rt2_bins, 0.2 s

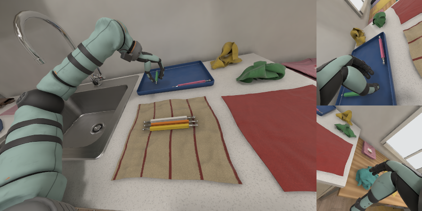R 437 -325 1085, 0 0 -100, 100 0 0, 81, tips 13 -10 103, 18 89 104, 3 90 105. L 612 292 970, 0 -1 -100, -85 53 0, 21, tips 12 -22 104, 18 -57 105, 3 -56 105. Base. Head 32 20. Camera 282 49 1158, 60 50 -63, 49 -85 -21

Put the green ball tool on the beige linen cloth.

0 128 128 128 128 128 128 0 128 128 128 128 128 128 128 128 128 140 138 128 128 128 101 186 128 128 128 128 128 128 128 128 128 128 128 128 128 128
